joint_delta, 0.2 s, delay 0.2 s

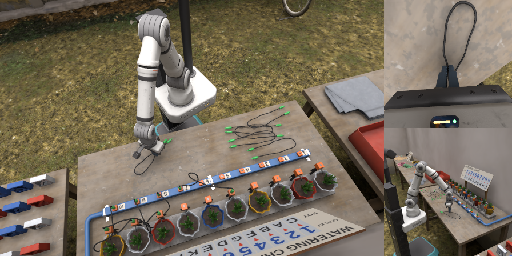R joints 50 17 125 0 39 11, 323 -311 40, 0 1 -100, -87 -49 0, 4. Torso joints 407. Base. Camera 802 -364 969, -45 26 -85, 56 83 -5

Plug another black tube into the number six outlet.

R451491456500552549496 B500500500
